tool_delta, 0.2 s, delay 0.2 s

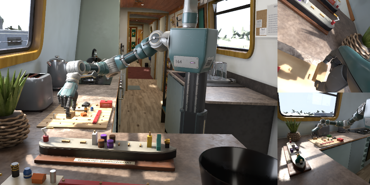R -302 350 1118, -1 100 -2, -14 -2 -99, 30, tips 15 15 124, 15 77 125, 7 44 65, -10 40 58, -21 40 52. Base. Camera 419, 1 21 98, 100 -4 0

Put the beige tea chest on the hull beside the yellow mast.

R595569486500500497485t501513499i501486498m500501498r500501498l500501499 B500500500
